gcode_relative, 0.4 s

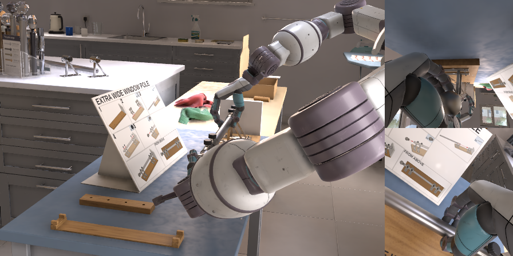R 683 -208 112, 0 0 -100, 98 20 0, 22, tips 20 37 152, 34 79 154, 9 79 154. L 588 235 102, 51 -78 37, 30 56 77, 54, tips 22 -20 153, 34 -95 155, 9 -95 155. Base. Camera 93 1379 533, 40 -88 -26, -91 -42 3

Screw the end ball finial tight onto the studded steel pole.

T1 G91 G1 X0.0 Y0.0 Z0.0 A0.0 B0.0 C0.0 S6.9
T1 M100 (thumb) 1.2 0.1 0.5
T2 G91 G1 X-0.1 Y-0.6 Z1.3 A-7.3 B34.0 C-1.8 S54.2
